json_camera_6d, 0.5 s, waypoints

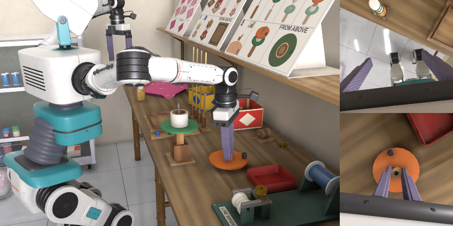R 190 133 1023, 10 95 30, -44 32 -84, 25. L -233 -251 1491, 2 94 34, 71 22 -67, 128. Base. Camera 514, -2 -94 -34
{"right": {"position": [0.190, 0.133, 1.023], "rotation": [0.893, 0.047, -0.447, -0.438, 0.315, -0.842], "gripper": 0.025}, "left": {"position": [-0.233, -0.251, 1.491], "rotation": [0.701, -0.258, 0.665, 0.713, 0.223, -0.665], "gripper": 0.128}, "base": [0.000, 0.000, 0.000]}

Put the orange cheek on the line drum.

{"right": {"position": [0.189, 0.118, 1.016], "rotation": [0.891, 0.045, -0.451, -0.441, 0.319, -0.839], "gripper": 0.000}, "left": {"position": [-0.233, -0.251, 1.491], "rotation": [0.701, -0.257, 0.665, 0.713, 0.223, -0.665], "gripper": 0.128}, "base": [0.000, 0.000, 0.000]}
